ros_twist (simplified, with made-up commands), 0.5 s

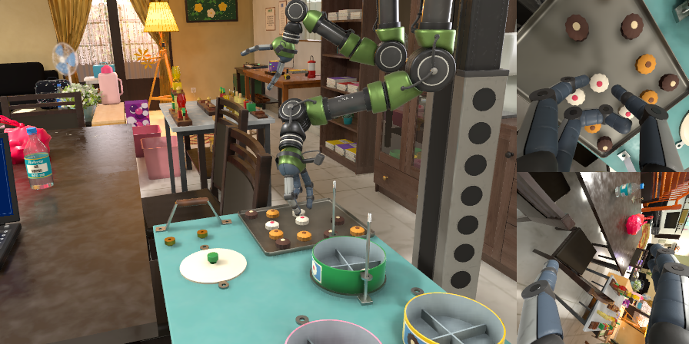R 475 -305 1146, 79 -17 -59, 58 -12 80, 126, tips 0 -75 146, 12 74 147, -12 74 147. L 391 253 851, -17 17 -97, 51 86 7, 7, tips 0 21 146, 12 -27 147, -12 22 98. Base. Camera 515 1289 1288, -2 -95 -31, -100 3 -3

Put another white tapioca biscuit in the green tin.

right_twist: {linear: {x: 0.000, y: 0.000, z: 0.000}, angular: {x: 0.00, y: 0.00, z: 0.00}}
right_gripper: {position: 0.126}
right_thumb: {thumb_x: 0.000, thumb_y: 0.000, thumb_z: 0.000}
right_index: {index_x: 0.000, index_y: 0.000, index_z: 0.000}
right_middle: {middle_x: 0.000, middle_y: 0.000, middle_z: 0.000}
left_twist: {linear: {x: 0.000, y: -0.001, z: -0.005}, angular: {x: 0.00, y: 0.00, z: -0.08}}
left_gripper: {position: 0.009}
left_thumb: {thumb_x: 0.000, thumb_y: 0.000, thumb_z: 0.000}
left_index: {index_x: 0.000, index_y: -0.011, index_z: 0.000}
left_middle: {middle_x: 0.000, middle_y: 0.000, middle_z: 0.000}
cmd_vel: {linear: {x: 0.000, y: 0.000}, angular: {z: 0.000}}
